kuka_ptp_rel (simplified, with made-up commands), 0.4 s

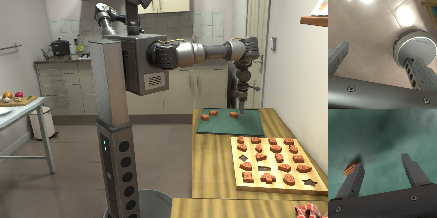R joints 92 29 -116 83 -66 5 11, 575 -272 868, 0 0 -100, -72 -69 0, 65. L joints -12 123 7 118 -68 25 129, 371 517 1097, 0 0 -100, 0 -100 0, 110. Torso joints 758. Base. Camera -652 -1256 1433, 53 78 -34, 81 -58 -5

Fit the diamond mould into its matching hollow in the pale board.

R: PTP_REL {A1 -2.67, A2 -10.81, A3 0.97, A4 -11.36, A5 -0.37, A6 2.27, A7 0.44}
L: PTP_REL {A1 0.05, A2 0.04, A3 0.05, A4 0.15, A5 -0.01, A6 0.00, A7 0.16}
